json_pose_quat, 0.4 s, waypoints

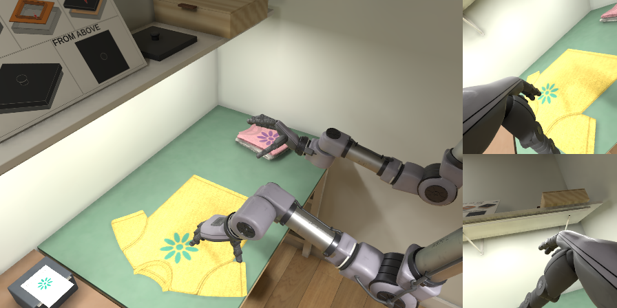R 640 -148 258, 79 55 -29, 58 -48 66, 96, tips 15 -11 123, 26 105 125, 5 106 125, -16 106 122, -40 101 104. L 543 203 158, 1 0 -100, -99 15 -1, 96, tips 15 11 123, 26 -104 125, 5 -106 125, -16 -106 122, -40 -101 104. Base. Camera 204 718 938, 41 -68 -61, -85 -52 1
{"right": {"position": [0.640, -0.148, 0.258], "rotation": [0.046, 0.621, 0.508, 0.594], "gripper": 0.096, "thumb": [0.015, -0.011, 0.123], "index": [0.026, 0.105, 0.125], "middle": [0.005, 0.106, 0.125], "ring": [-0.016, 0.106, 0.122], "little": [-0.040, 0.101, 0.104]}, "left": {"position": [0.543, 0.203, 0.158], "rotation": [0.003, -0.650, 0.760, -0.004], "gripper": 0.096, "thumb": [0.015, 0.011, 0.123], "index": [0.026, -0.104, 0.125], "middle": [0.005, -0.106, 0.125], "ring": [-0.016, -0.106, 0.122], "little": [-0.040, -0.101, 0.104]}, "base": [0.000, 0.000, 0.000]}

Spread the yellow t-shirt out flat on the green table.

{"right": {"position": [0.642, -0.138, 0.235], "rotation": [0.070, 0.595, 0.600, 0.530], "gripper": 0.095, "thumb": [0.015, -0.008, 0.125], "index": [0.026, 0.102, 0.126], "middle": [0.005, 0.103, 0.125], "ring": [-0.016, 0.102, 0.122]}, "left": {"position": [0.533, 0.203, 0.146], "rotation": [0.004, -0.635, 0.772, -0.003], "gripper": 0.095, "thumb": [0.015, 0.007, 0.125], "index": [0.026, -0.102, 0.126], "middle": [0.005, -0.102, 0.125], "ring": [-0.016, -0.102, 0.122]}}
